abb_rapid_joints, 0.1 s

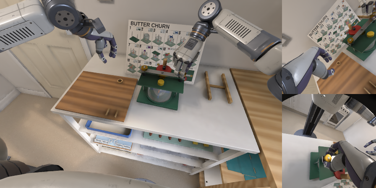R joints 90 18 -81 58 123 -106 -98, 558 -76 179, -1 1 -100, -84 55 1, 21, tips 17 29 124, 24 65 125, 6 66 124, -10 40 63, -21 39 56. L joints 102 65 -86 115 81 -70 35, 532 240 231, 0 0 -100, -95 32 0, 30, tips 15 -24 124, 24 -69 125, 6 -70 126, -10 -40 66, -21 -39 59. Torso joints 645. Base. Head 12 51. Camera 125 15 531, 62 13 -77, 21 -98 0
T_ROB_R: MoveAbsJ [90.4,17.9,-81.1,58.2,123.2,-106.3,-98.5], vmax, fine, tool0;
T_ROB_R: g_MoveTo 21.2;
T_ROB_R: Set_thumb [16.5,29.0,124.2];
T_ROB_R: Set_index [23.9,64.8,125.0];
T_ROB_R: Set_middle [6.5,65.6,124.5];
T_ROB_R: Set_ring [-9.7,40.4,62.5];
T_ROB_R: Set_little [-20.8,39.5,55.8];
T_ROB_L: MoveAbsJ [102.4,64.5,-86.5,115.5,80.6,-70.1,35.4], vmax, fine, tool0;
T_ROB_L: g_MoveTo 30.4;
T_ROB_L: Set_thumb [14.9,-24.2,124.1];
T_ROB_L: Set_index [23.5,-69.5,124.9];
T_ROB_L: Set_middle [6.3,-69.8,125.5];
T_ROB_L: Set_ring [-9.5,-40.1,65.8];
T_ROB_L: Set_little [-21.4,-39.4,59.2];
Set_torso [645.1];
Set_base [0.0,0.0,0.0];
Set_head [11.9,50.6];

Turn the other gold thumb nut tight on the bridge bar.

T_ROB_R: MoveAbsJ [89.4,25.9,-79.8,69.5,122.2,-91.8,-77.3], vmax, fine, tool0;
T_ROB_R: g_MoveTo 6.2;
T_ROB_R: Set_thumb [17.1,46.9,118.6];
T_ROB_R: Set_index [22.8,57.8,123.3];
T_ROB_R: Set_middle [6.3,57.8,121.7];
T_ROB_R: Set_ring [-9.7,40.4,59.8];
T_ROB_R: Set_little [-20.8,39.4,53.8];
T_ROB_L: MoveAbsJ [102.4,64.5,-86.5,115.5,80.6,-70.1,35.5], vmax, fine, tool0;
T_ROB_L: g_MoveTo 30.7;
T_ROB_L: Set_thumb [15.3,-24.6,124.1];
T_ROB_L: Set_index [23.5,-69.6,124.9];
T_ROB_L: Set_middle [6.3,-69.7,125.3];
T_ROB_L: Set_ring [-9.5,-39.8,65.3];
T_ROB_L: Set_little [-21.2,-39.5,59.3];
